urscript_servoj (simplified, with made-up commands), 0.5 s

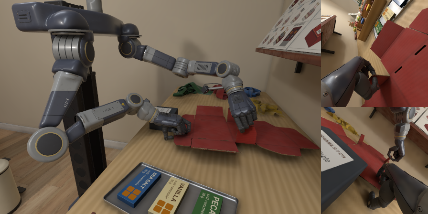R joints 78 36 -131 121 -23 -58 61, 416 -73 11, 37 9 -92, 90 22 38, 31, tips 16 15 107, 16 78 107, 6 44 74, -10 40 66, -21 39 60. L joints 1 72 -68 47 78 -53 -58, 646 -89 80, 38 2 -93, -5 100 0, 0, tips 18 -36 106, 20 -50 108, 6 -45 63, -10 -43 56, -22 -42 51. Torso joints 532. Base. Camera 525 -714 378, -27 90 -34, 96 28 -1
right: servoj([1.3598, 0.6263, -2.2888, 2.1067, -0.4039, -1.0071, 1.0609])
right: rq_move(173)
right: set_thumb([0.016, 0.015, 0.107])
right: set_index([0.016, 0.078, 0.107])
right: set_middle([0.006, 0.044, 0.074])
right: set_ring([-0.010, 0.040, 0.066])
right: set_little([-0.021, 0.039, 0.060])
left: servoj([0.0228, 1.2570, -1.1867, 0.8269, 1.3591, -0.9284, -1.0106])
left: rq_move(255)
left: set_thumb([0.018, -0.036, 0.106])
left: set_index([0.020, -0.050, 0.108])
left: set_middle([0.006, -0.045, 0.063])
left: set_ring([-0.010, -0.043, 0.056])
left: set_little([-0.022, -0.042, 0.051])
set_torso([0.532])
set_base([0.000, 0.000, 0.0000])

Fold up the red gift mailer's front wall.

right: servoj([1.3625, 0.6212, -2.2845, 2.0814, -0.4446, -0.9651, 1.0846])
right: set_index([0.016, 0.079, 0.108])
left: servoj([0.0188, 1.2559, -1.1861, 0.8210, 1.3593, -0.9267, -1.0135])
left: set_thumb([0.019, -0.047, 0.099])
left: set_index([0.022, -0.040, 0.100])
left: set_middle([0.006, -0.044, 0.063])
left: set_little([-0.021, -0.041, 0.051])
